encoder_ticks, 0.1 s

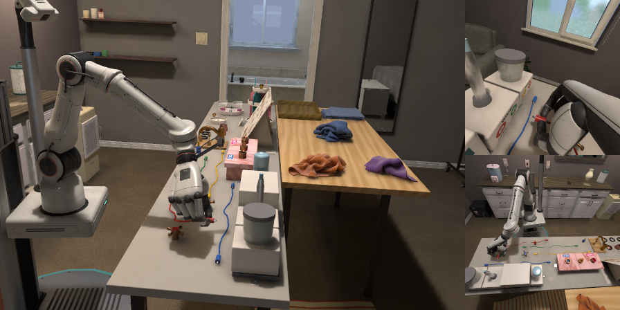R joints 21 11 110 -66 53 108, 589 -324 63, 35 -8 -93, -22 -98 0, 0, tips 24 50 155, 26 80 157, 9 64 88, -15 62 79, -31 60 72. Torso joints 350. Base. Camera 547 -1403 672, 9 94 -34, 100 -8 4
2282,2179,3299,1301,2651,3281,0,24,50,155,26,80,157,9,64,88,-15,62,79,-31,60,72,350,0,0,2048

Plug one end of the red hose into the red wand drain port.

2259,2190,3300,1289,2660,3308,0,26,59,151,27,73,154,9,64,89,-14,61,79,-31,60,72,350,0,0,2048
